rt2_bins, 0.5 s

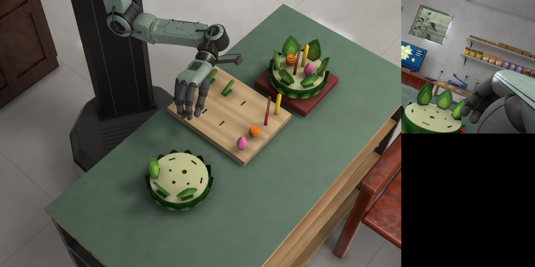R 527 162 119, 60 -29 -74, 41 -68 60, 36, tips 20 28 148, 31 84 150, 8 83 149, -14 48 80. Base. Camera 1549 -83 1480, -56 15 -81, 27 96 -1

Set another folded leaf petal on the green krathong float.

0 108 159 126 80 171 162 173 128 128 128 128 128 128 128 128 128 128 128 128 128 128 128
